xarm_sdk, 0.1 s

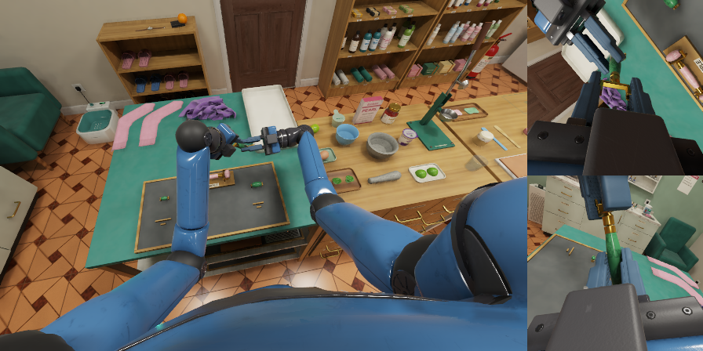R 611 -53 265, -2 100 0, 83 2 55, 17. L 577 -18 315, 51 -38 -77, -31 75 -58, 35. Base. Camera 100 -15 839, 54 -12 -83, -21 -98 0
right.set_servo_cartesian([610.9, -53.4, 265.1, 90.2, -56.5, -179.2])
right.set_gripper_position(158)
left.set_servo_cartesian([577.4, -18.5, 315.3, -143.0, 15.7, -146.2])
left.set_gripper_position(321)
base.move(0.0, 0.0, 0.0)

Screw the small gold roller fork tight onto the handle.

right.set_servo_cartesian([611.0, -52.9, 265.6, 90.2, -56.4, -179.2])
right.set_gripper_position(0)
left.set_servo_cartesian([576.8, -18.3, 314.9, -149.8, 27.2, -164.8])
left.set_gripper_position(221)
base.move(0.1, -0.1, 0.0)
